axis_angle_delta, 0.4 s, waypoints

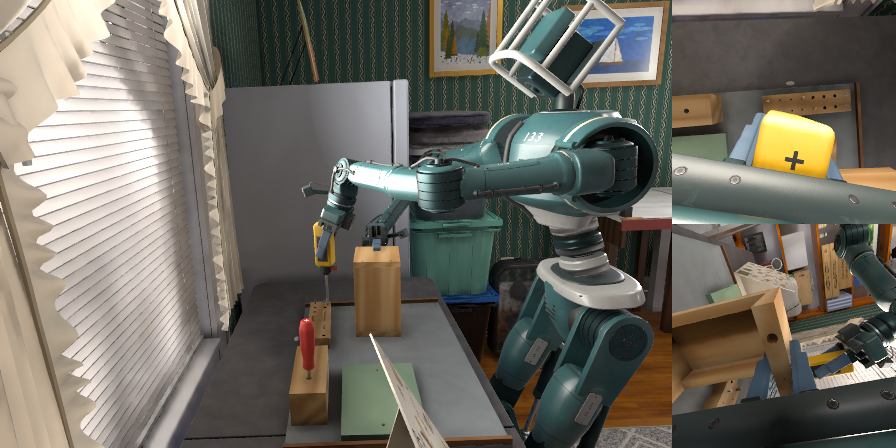R 446 -168 956, 9 100 0, 0 0 100, 15. L 588 -44 1007, 35 -11 -93, -30 -95 0, 42. Base. Camera 555 1122 1351, 0 -97 -23, -100 1 -4

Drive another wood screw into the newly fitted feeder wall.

right position: 0.1 0.0 -0.1; rotation: 0.93 0.17 -0.34 0.2; gripper: 0.0
left position: 1.3 -1.1 -4.9; rotation: -0.02 -0.63 -0.78 0.7; gripper: 3.2
base: 0.0 0.0 0.0
